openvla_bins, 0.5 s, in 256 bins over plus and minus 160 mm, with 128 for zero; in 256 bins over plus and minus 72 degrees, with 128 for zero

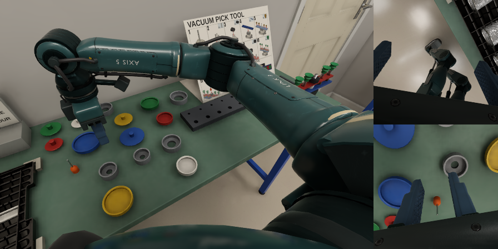R -214 24 460, 0 72 70, 50 60 -62, 33. L -526 262 81, -1 70 71, 27 -68 68, 110. Base. Head -30 45. Camera 459, 0 -71 -71

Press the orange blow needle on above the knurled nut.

60 157 120 128 128 128 77 128 128 128 128 128 128 255 128 128 128 128 128
